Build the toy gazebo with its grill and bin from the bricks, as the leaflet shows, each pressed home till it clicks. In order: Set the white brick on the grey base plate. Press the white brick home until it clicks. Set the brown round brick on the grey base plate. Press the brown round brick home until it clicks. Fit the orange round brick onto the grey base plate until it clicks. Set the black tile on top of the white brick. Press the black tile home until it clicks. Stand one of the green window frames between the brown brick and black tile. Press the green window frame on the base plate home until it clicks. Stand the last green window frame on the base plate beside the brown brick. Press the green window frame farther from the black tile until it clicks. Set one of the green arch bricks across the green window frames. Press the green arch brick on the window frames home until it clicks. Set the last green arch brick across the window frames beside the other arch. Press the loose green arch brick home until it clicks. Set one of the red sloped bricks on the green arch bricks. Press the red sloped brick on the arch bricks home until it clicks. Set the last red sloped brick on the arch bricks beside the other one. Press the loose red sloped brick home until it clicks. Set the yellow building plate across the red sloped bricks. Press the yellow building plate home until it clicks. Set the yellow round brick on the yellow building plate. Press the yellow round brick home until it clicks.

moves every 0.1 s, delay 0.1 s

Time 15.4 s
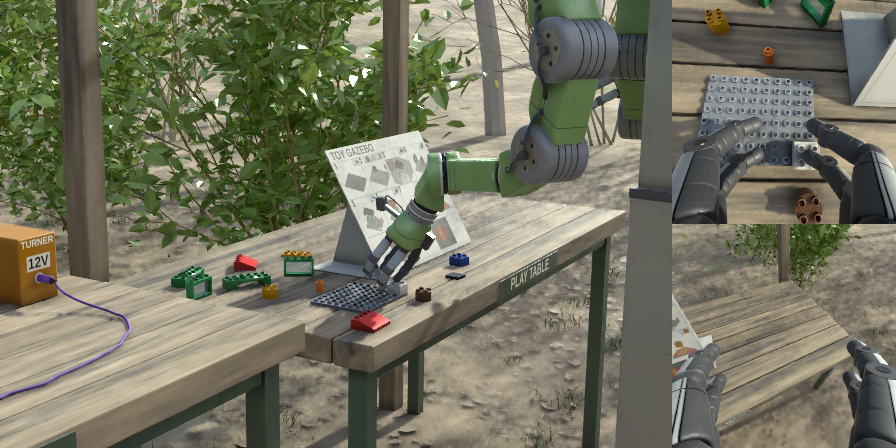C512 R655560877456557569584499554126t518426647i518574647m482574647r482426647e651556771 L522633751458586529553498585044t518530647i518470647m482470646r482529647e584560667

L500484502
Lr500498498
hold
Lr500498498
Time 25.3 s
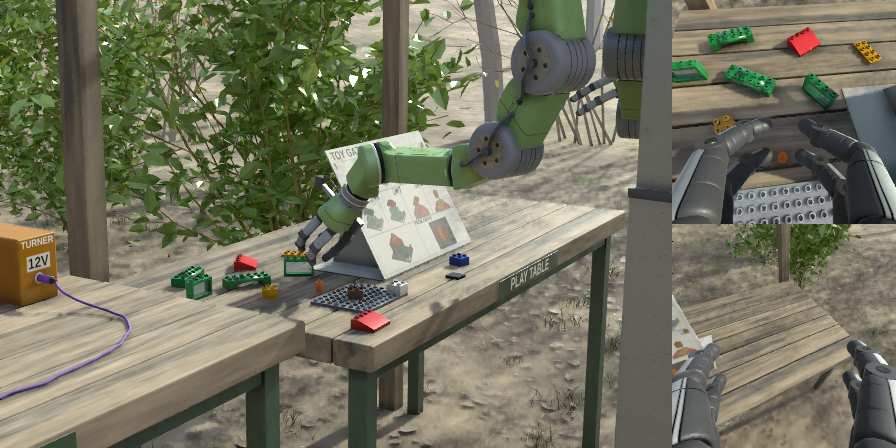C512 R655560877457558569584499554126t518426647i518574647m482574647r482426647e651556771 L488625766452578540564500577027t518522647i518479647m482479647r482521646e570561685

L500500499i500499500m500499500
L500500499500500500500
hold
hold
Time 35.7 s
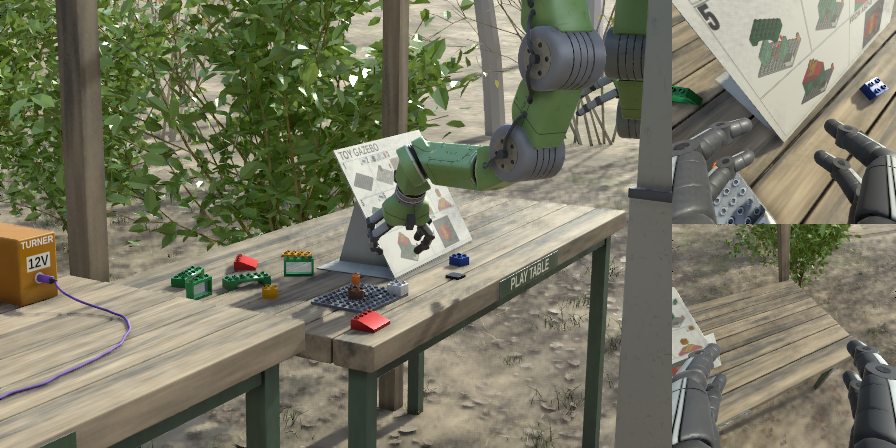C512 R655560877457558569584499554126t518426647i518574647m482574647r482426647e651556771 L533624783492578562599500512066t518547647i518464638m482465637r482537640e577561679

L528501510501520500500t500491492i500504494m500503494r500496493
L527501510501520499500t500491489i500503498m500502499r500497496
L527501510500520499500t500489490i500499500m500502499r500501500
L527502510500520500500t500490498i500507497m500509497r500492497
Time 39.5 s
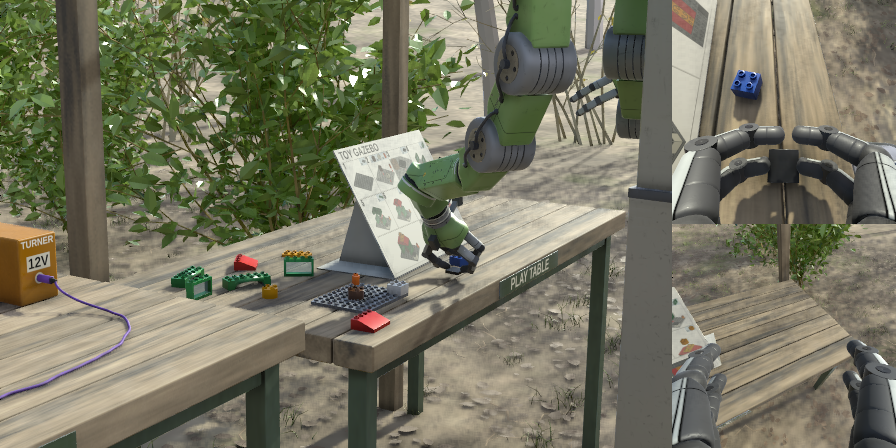C512 R655560877457558569584499554126t518426647i518574647m482574647r482426647e651556771 L564637795538578550579500439006t518514627i518492625m482479630r482521630e569561697

L486473484i500502498
L478475474500499500500t500498499i500503498m500518490r500482490
L471480467500498500500m500519490r500481490
L468487464500498500500
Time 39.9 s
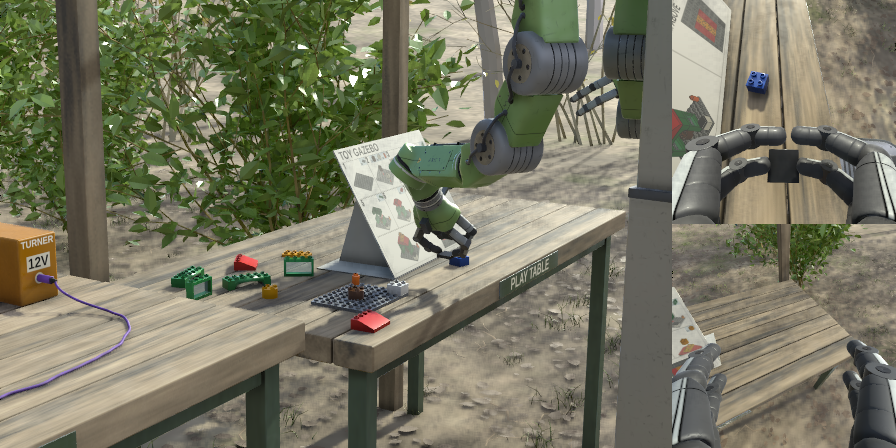C512 R655560877456558569584499554126t518426647i518574647m482574647r482426647e651556771 L556627786537578551581500441002t518513625i518495623m482479630r482521630e571561689

L466494463i500501500
L466498462500499500500i500500501
L466501462500498500500t500501500i500499501m500518490r500482490
Re500499500 L467505463500498500500m500517491r500483491e499504493
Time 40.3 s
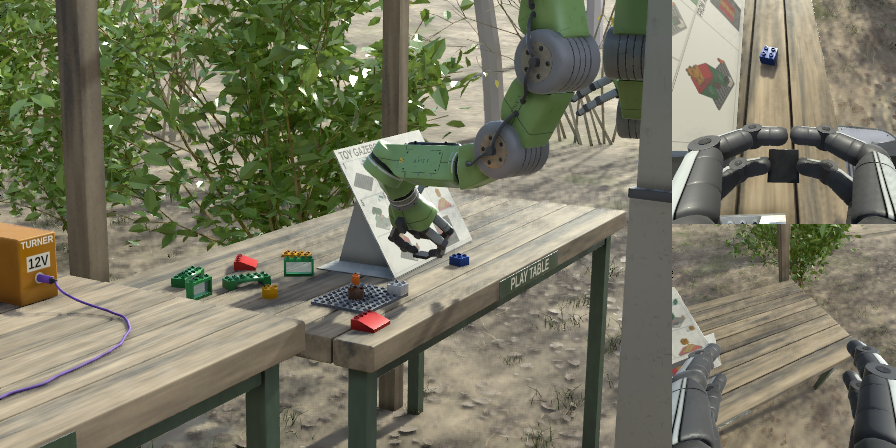C512 R655560877457558569584499554126t518426647i518574647m482574647r482426647e651556771 L542625770536578552582500443001t518513625i518495623m482479630r482521630e572561683

L471510468500498500500i500498500
L477514474t500501501i500498501
L485516483499499500500m500516491r500484491
L492514492i500501500m500517491r500483491
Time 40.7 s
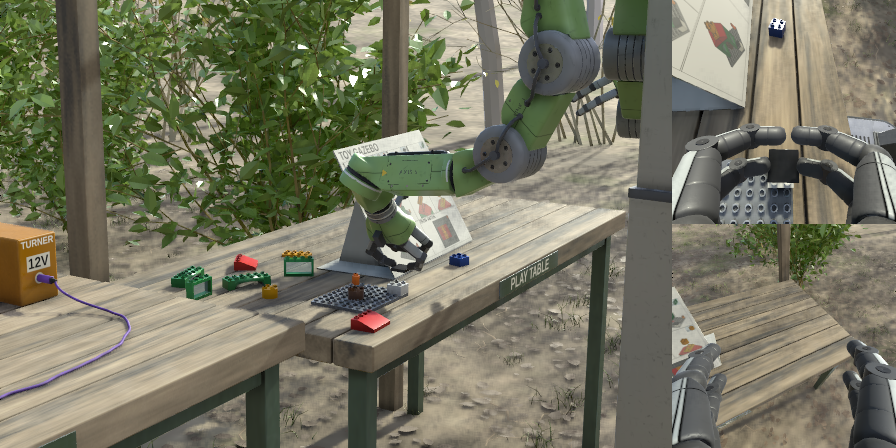C512 R655560877457558569584499554126t518426647i518574647m482574647r482426647e651556771 L532630760535577553583500445004t518514626i518493624m482479630r482521630e570562682

L498509497t500499499
Lm500518490r500482490
hold
hold
L501500499
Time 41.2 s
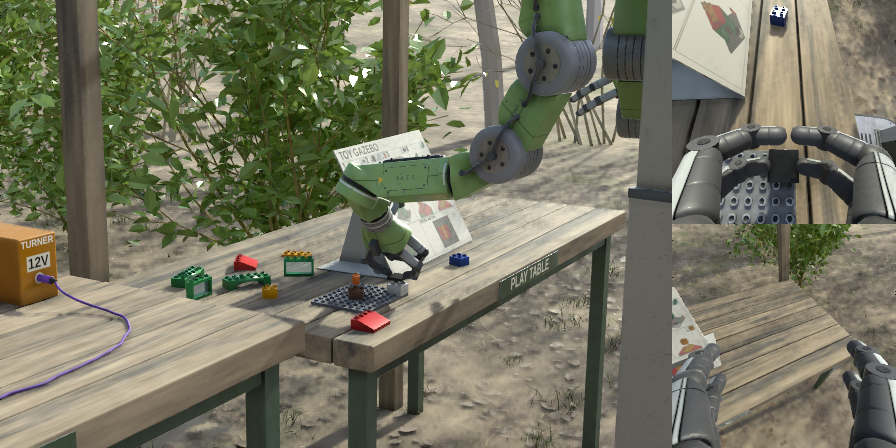C512 R655560877457558569584499554126t518426647i518574647m482574647r482426647e651556771 L532633759535578552583500445002t518513625i518494624m482479630r482521630e570562683

L501502499t500500501
L500503499m500517491r500483491
L500503500
L500503499i500499500
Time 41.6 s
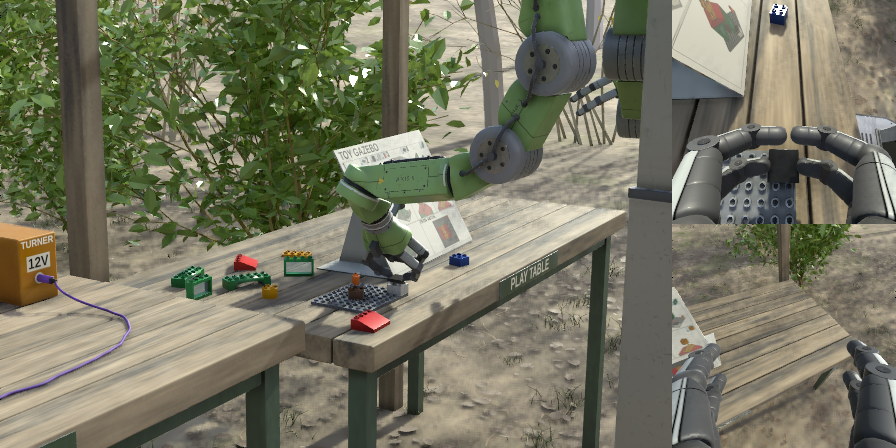C512 R655560877457558569584499554126t518426647i518574647m482574647r482426647e651556771 L532634760535578552583500445002t518513626i518494624m482479630r482521630e569562683

L501503499t500501500
Lm500516492r500484492
L501501499
Lm500517491r500483491
Lt500499500i500501500
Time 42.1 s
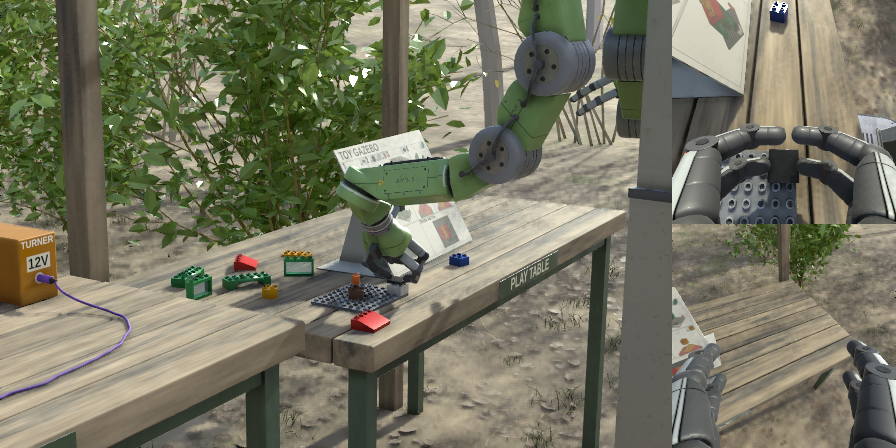C512 R655560877457558569584499554126t518426647i518574647m482574647r482426647e651556771 L532634760535578552583500445003t518513626i518494624m482479630r482521630e569562683

hold
Lt500503502i500495502m500512494r500488494
L500500499t500511505i500485506m500501499r500499499
Lt500515504i500478507m500492501r500507501
Li500482505m500491501r500509501
Lm500490501r500510501
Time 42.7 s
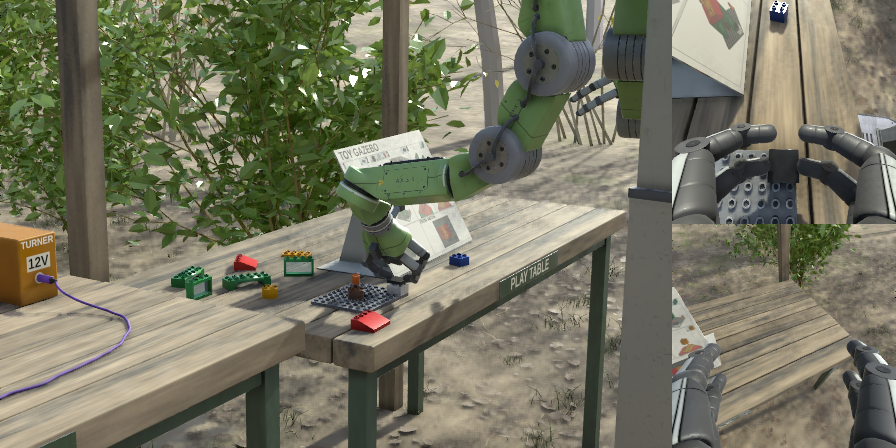C512 R655560877457558569584499554126t518426647i518574647m482574647r482426647e651556771 L532635759535578552583500445031t518525631i518478630m482476630r482524630e569562683

L500499499t500502500m500496500r500504500
L501498499i500498500m500499500
L501495499
L501493499
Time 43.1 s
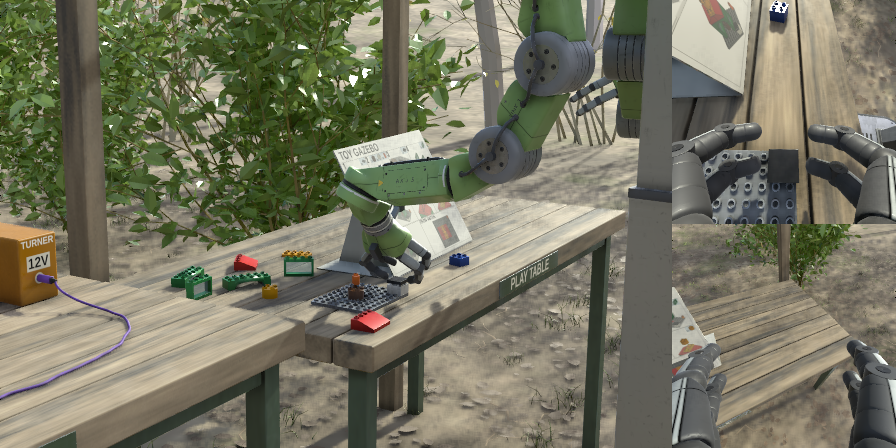C512 R655560877457558569584499554126t518426647i518574647m482574647r482426647e651556771 L532634760535578552583500445042t518529631i518471631m482470630r482530630e569562683

L504493496
L508494493
L513497490
L516501488
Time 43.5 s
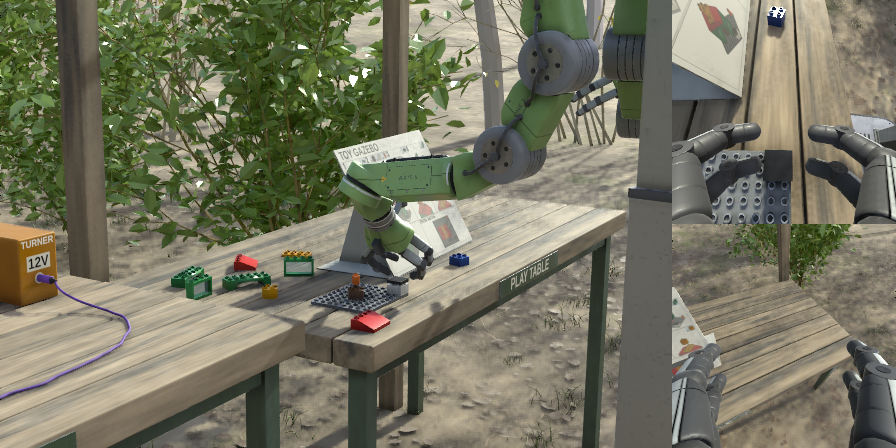C512 R655560877457558569584499554126t518426647i518574647m482574647r482426647e651556771 L534632758535578552583500445042t518529631i518471631m482470630r482530630e573562680

L512504491
L505505496
L502508498
L503512498
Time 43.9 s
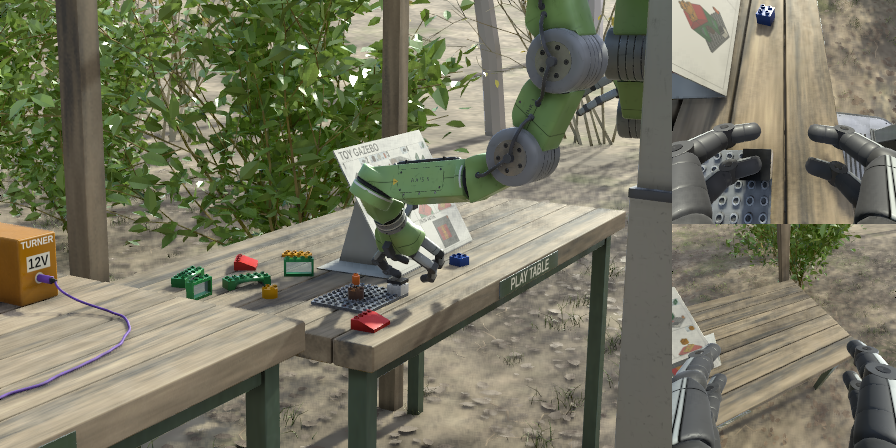C512 R655560877457558569584499554126t518426647i518574647m482574647r482426647e651556771 L538633755534578553584500445042t518529631i518471631m482471630r482530630e575563678

L504514496
L505515495
L506514494m500499504
L505512494m500498506
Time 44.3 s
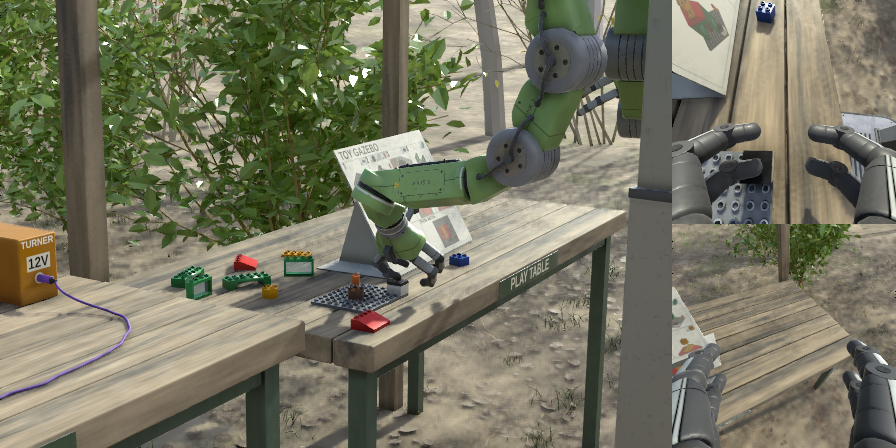C512 R656560877456558569584499554126t518426647i518574647m482574647r482426647e651556771 L538635756533578554583503445042t518529631i518471631m482472626r482530630e576563678

L503507494m500498507
L501500495m500498508
L501491497m500498507
L500482499m500498506
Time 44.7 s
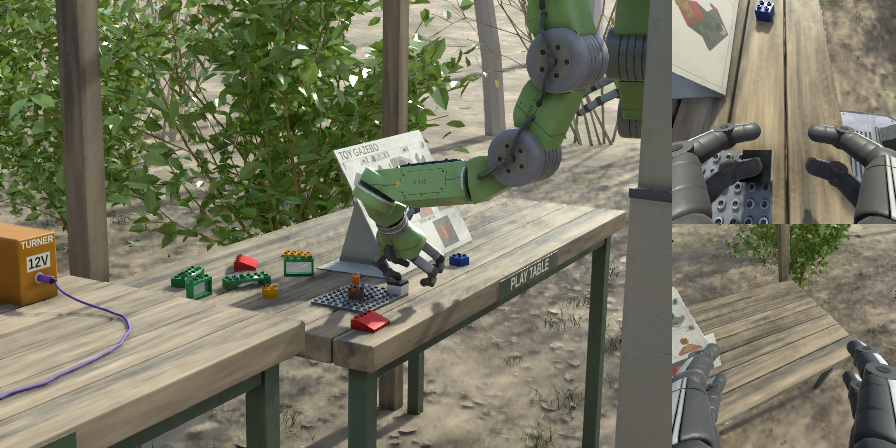C512 R655561877457558569584499554126t518426647i518574647m482574647r482426647e651556771 L538634755533578553583502445042t518529631i518471631m482471631r482530630e576563678

L499474500m500499501
L500474499m500501497
L501483499m500502496
hold
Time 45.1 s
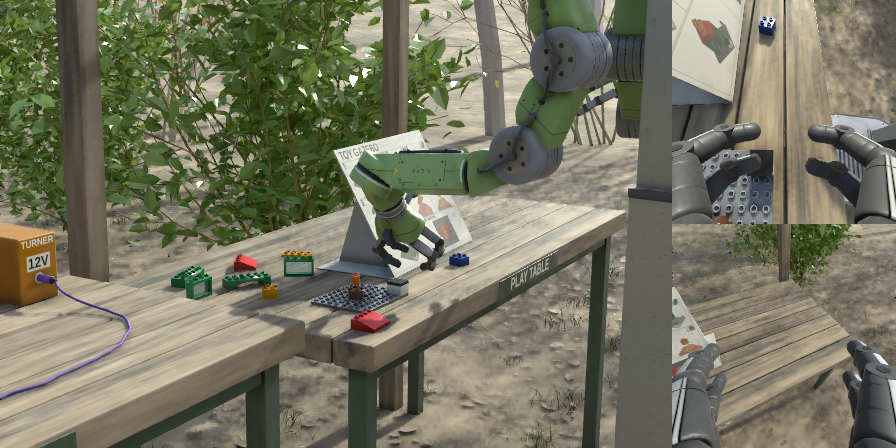C512 R655560877457558569584499554126t518426647i518574647m482574647r482426647e651556771 L538625755534578552584500445042t518529631i518471631m482470632r482530630e577561677

hold
hold
hold
hold
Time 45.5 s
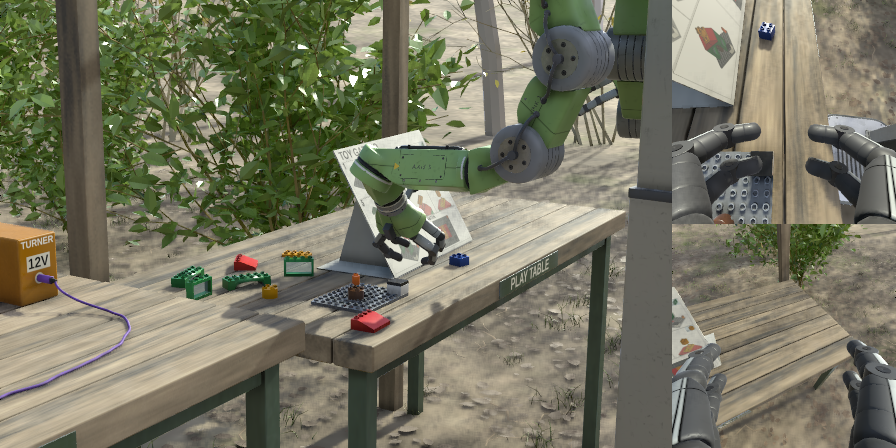C512 R655560877457558569584499554126t518426647i518574647m482574647r482426647e651556771 L538624755535578552583500445042t518529631i518471631m482471631r482530630e577561677

Lt500502502i500498502m500498502r500501502
Lt500510509i500489510m500489510r500511510
Lt500525516i500473516m500472516r500527516
Lt500534514i500467514m500467514r500533514
Lt500529506i500472506m500472506r500528506
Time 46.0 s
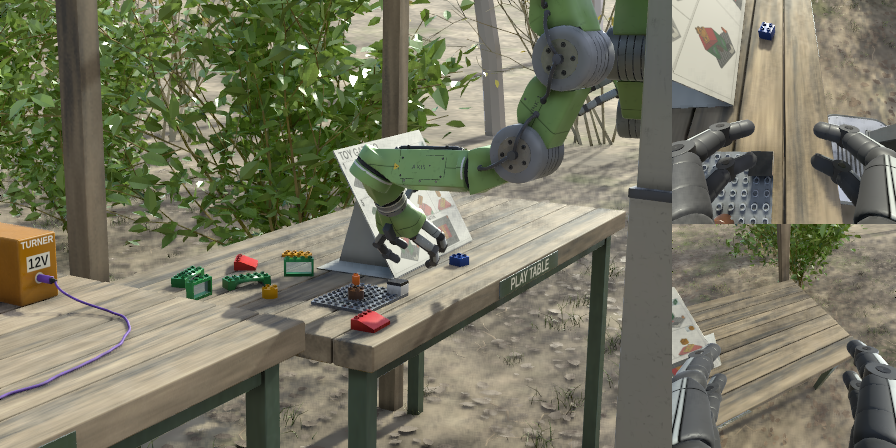C512 R655560877457558569584499554126t518426647i518574647m482574647r482426647e651556771 L538624755535578552583500445080t518547644i518451645m482451644r482549644e577561677

Lt500518500i500482500m500483501r500517501
Lt500510498i500490499m500490499r500510499
hold
Lt500504500
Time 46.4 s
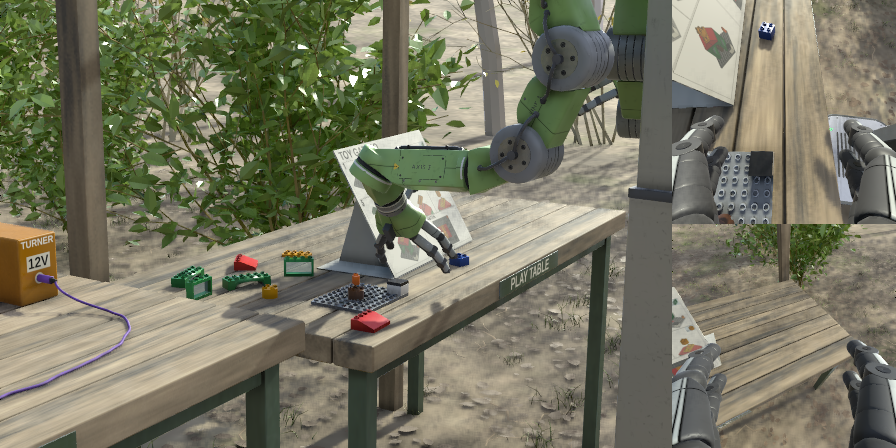C512 R655560877457558569584499554126t518426647i518574647m482574647r482426647e651556771 L538624755535578552583500445126t518573647i518426647m482427647r482573647e577561677

Lt500501500
Lt500498500i500501500m500501500r500499500
L500491499t500490500i500507500m500506500r500493500
L500477499t500488500i500512500m500512500r500488500
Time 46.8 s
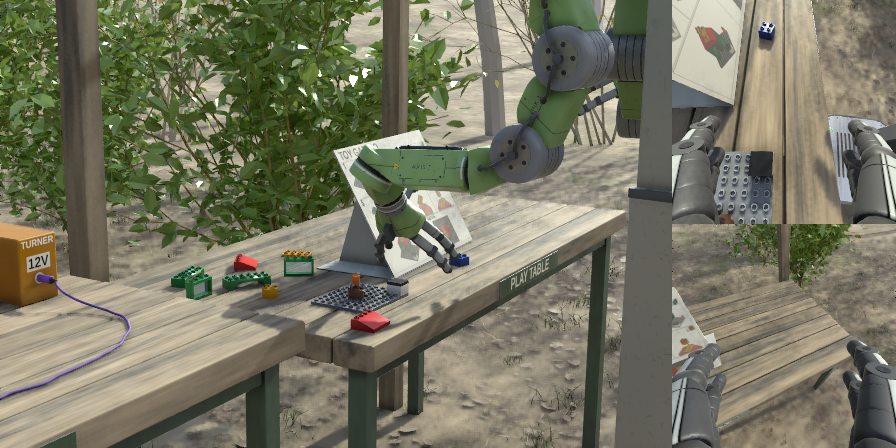C512 R655560877457558569584499554126t518426647i518574647m482574647r482426647e651556771 L538624755535578552583500445126t518573647i518427647m482427647r482573647e577561677

L500471499t500489500i500511500m500511500r500488500
L500474499t500492500i500510500m500511500r500489500
L500483499t500494500i500510500m500511500r500489500
Lt500496500i500510500m500511500r500489500
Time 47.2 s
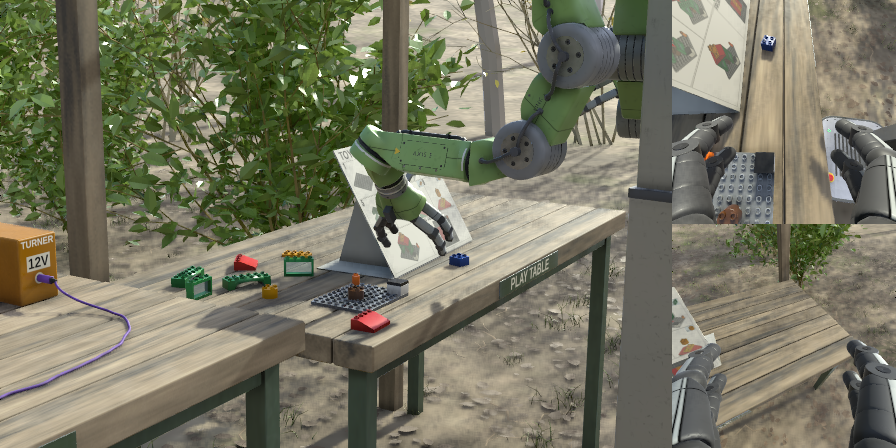C512 R655560877457558569584499554126t518426647i518574647m482574647r482426647e651556771 L538613755534578553584500445102t518559647i518441647m482441647r482558647e578559676

Lt500495500i500510500m500510500r500490500
L500500499t500494500i500503500m500504500r500496500
Lt500492500i500503500m500504500r500496500
Lt500502500
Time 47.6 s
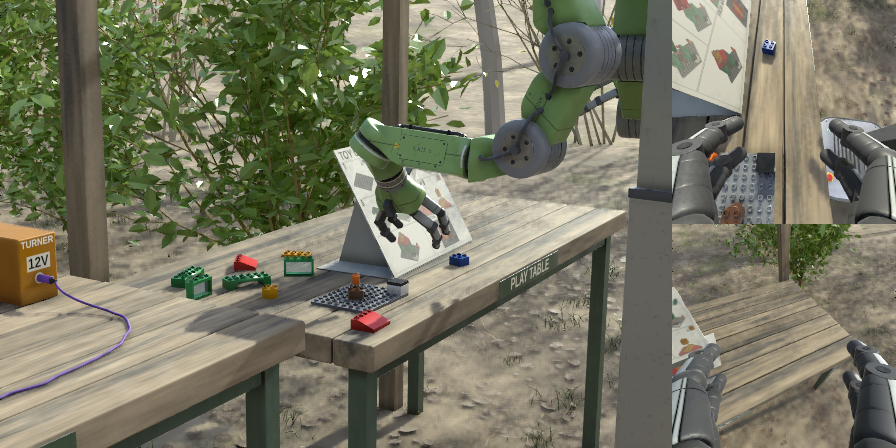C512 R655560877457558569584499554126t518426647i518574647m482574647r482426647e651556771 L538613755535578552583500445086t518552647i518450647m482451647r482549647e578559676

Lt500495500i500515499m500515499r500484499 B502501502
Lt500499500i500502500m500501500r500499500 B512504510
Lt500495500i500504500m500504500r500497500 B526509521
Li500495500m500494500r500507500 B538515531
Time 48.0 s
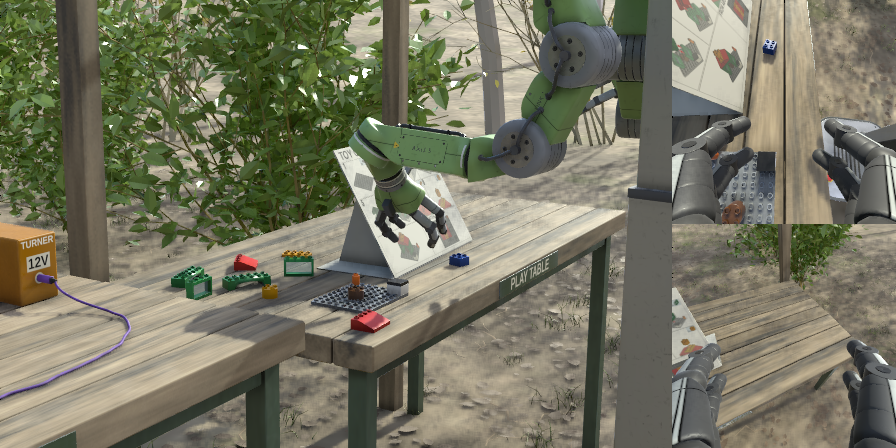C512 R651560878455557569583499555126t518426647i518574647m482574647r482426647e644556773 L536612754533578553584501446075t518548647i518457647m482458647r482541647e574559677

B544517536
B542516535
B533513528
B518507515
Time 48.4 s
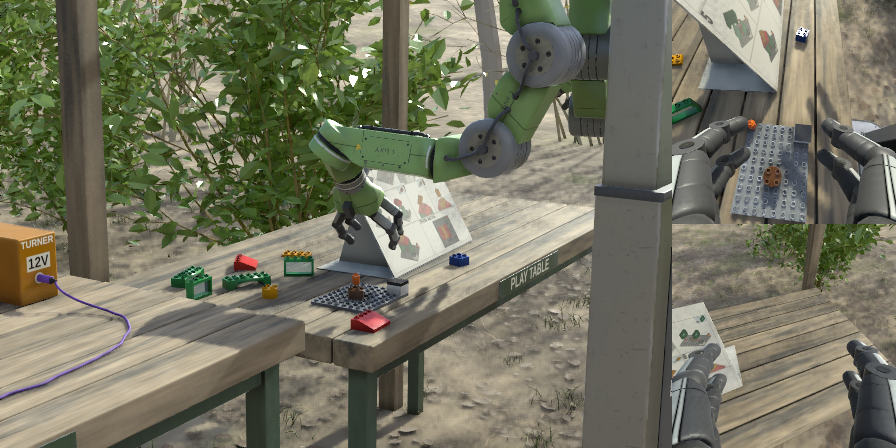C512 R612561886449558564577498563126t518426647i518574647m482574647r482426647e620556780 L510613751529578556589499455076t518546647i518454647m482454647r482546647e559559677

hold
hold
hold
hold
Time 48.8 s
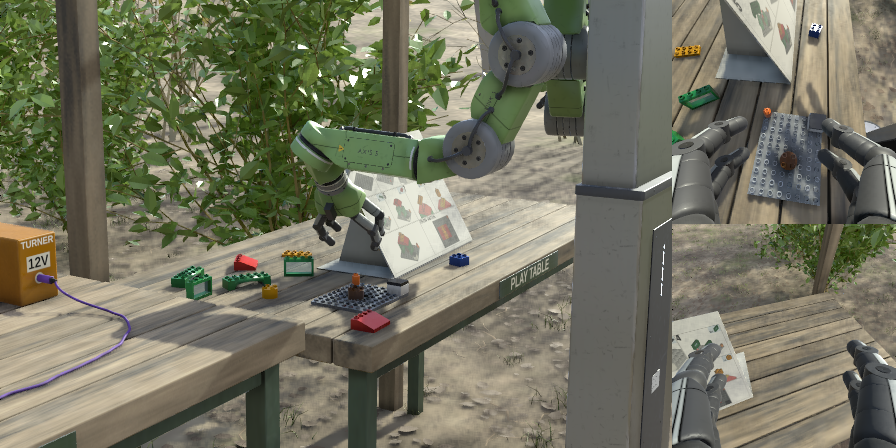C512 R610560885448557563577499564126t518426647i518574647m482574647r482426647e618556780 L510612749527578557590500456077t518546647i518454647m482454647r482546646e559559677

hold
hold
hold
hold
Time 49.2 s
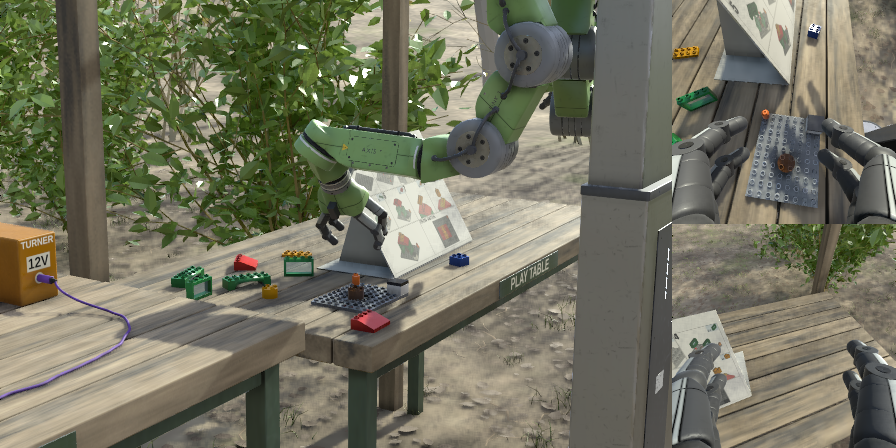C512 R608561886448558563576499565126t518426647i518574647m482574647r482426647e618556780 L508613750528578557590500456077t518546647i518454647m482454647r482546646e558559677

hold
hold
L492503510500497500500
L482507522500493500500
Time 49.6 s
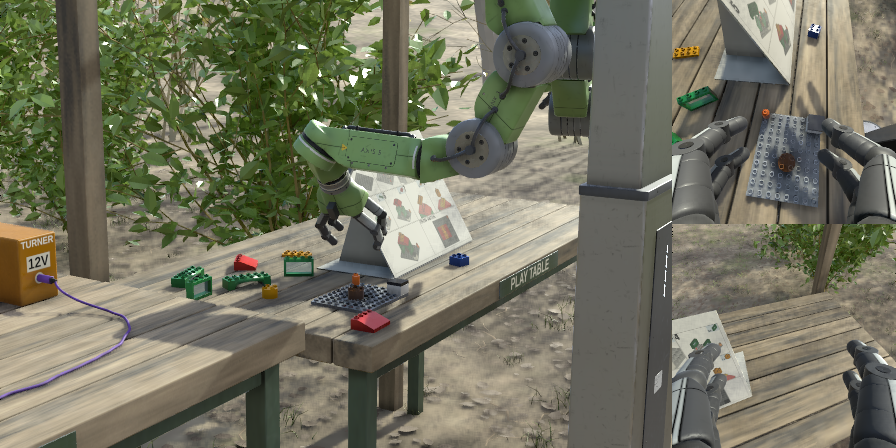C512 R609560886448558563576499564126t518426647i518574647m482574647r482426647e618556780 L509613750527578557590500457077t518546647i518454647m482454647r482546646e557559678

L472510532501489500500
L466512537500487500500
L464511540500486500500
L465509541499485501500
